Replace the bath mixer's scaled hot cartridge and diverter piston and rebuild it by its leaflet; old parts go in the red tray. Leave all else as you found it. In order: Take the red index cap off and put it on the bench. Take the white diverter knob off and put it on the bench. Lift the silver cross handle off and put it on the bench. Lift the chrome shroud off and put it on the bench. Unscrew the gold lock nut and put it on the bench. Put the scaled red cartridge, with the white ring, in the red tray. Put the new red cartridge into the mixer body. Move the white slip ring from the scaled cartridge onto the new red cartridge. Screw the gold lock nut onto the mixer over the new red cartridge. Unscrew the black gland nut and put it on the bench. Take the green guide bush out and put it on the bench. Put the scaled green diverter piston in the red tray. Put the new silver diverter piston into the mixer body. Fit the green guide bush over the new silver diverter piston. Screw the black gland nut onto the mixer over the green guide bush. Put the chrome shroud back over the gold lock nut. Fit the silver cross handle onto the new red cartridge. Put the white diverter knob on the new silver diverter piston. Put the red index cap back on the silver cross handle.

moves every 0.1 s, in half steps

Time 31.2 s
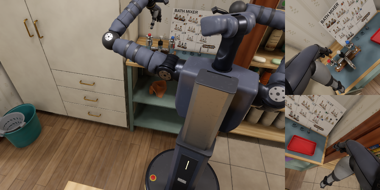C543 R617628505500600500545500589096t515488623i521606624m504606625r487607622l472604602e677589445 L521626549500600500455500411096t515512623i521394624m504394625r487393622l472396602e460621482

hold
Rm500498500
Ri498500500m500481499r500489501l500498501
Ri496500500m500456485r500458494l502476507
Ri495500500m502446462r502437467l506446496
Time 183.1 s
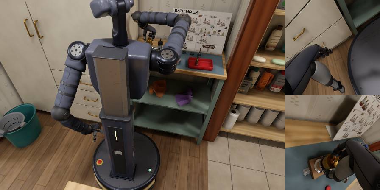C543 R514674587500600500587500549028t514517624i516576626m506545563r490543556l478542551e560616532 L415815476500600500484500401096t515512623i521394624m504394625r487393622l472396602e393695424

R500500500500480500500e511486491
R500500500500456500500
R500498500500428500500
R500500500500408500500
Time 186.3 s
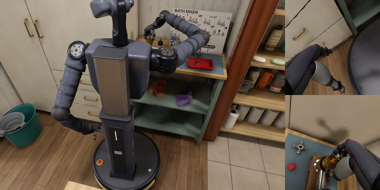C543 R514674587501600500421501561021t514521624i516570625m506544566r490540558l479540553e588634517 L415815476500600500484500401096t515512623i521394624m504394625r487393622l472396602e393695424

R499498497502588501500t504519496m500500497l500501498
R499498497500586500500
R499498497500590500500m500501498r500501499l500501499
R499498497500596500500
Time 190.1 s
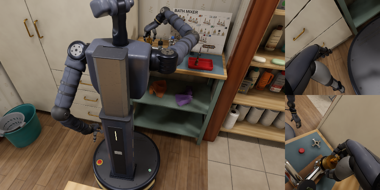C543 R514674587499600500403499477028t515517624i515575625m506545564r490542557l478541552e573639528 L415815476500600500484500401096t515512623i521394624m504394625r487393622l472396602e393694424

R500498500501422498500i500495500m500499510e425480540
R501498498501452498500t500500499i500494500
R500498500501480498500t500501500i500498500
Rt500509498i501492498m500500499l500500499
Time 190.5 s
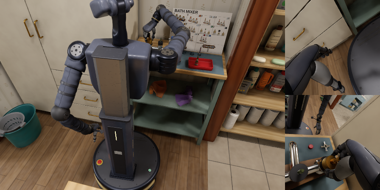C543 R514674587499600500418499442024t516518624i515571626m506544574r490540566l479539560e563637534 L415815476500600500484500401096t515512623i521394624m504394625r487393622l472396602e393695424

Rt500518497i502486497m500500497r500500497l501500497
R500500500501520498500t501521495i503482495
R500500500501546498500m500500497r500500497l501501497
R503500499500572500500i502482495m500500497r500500497l501500497
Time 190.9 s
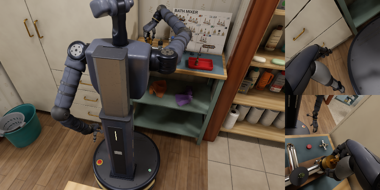C543 R514674587500600500410500456021t515520624i516570625m506544571r490540563l479539557e567638532 L415815476500600500484500401096t515512623i521394624m504394625r487393622l472396602e393695424

R503500499500592500500m500500497l500500498e585504448
R503498499500604500500t503520496m500500497r500501497l500500498
R501498498500608500500
R501498498502602501500m500500497r500501497l500501498
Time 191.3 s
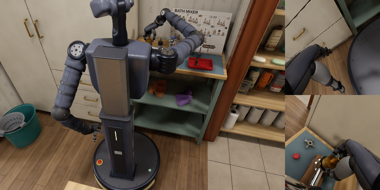C543 R514674587501600499404501527021t514521624i516570625m506544567r490541559l479540554e584637521 L415815476500600500484500401096t515512623i521394624m504394625r487393622l472396602e393694424

R501498498502594501500e540470463
R501500498502590501500t505519496m500500497r500501498l500501498
R499498497500590500500
R499498497500590500500
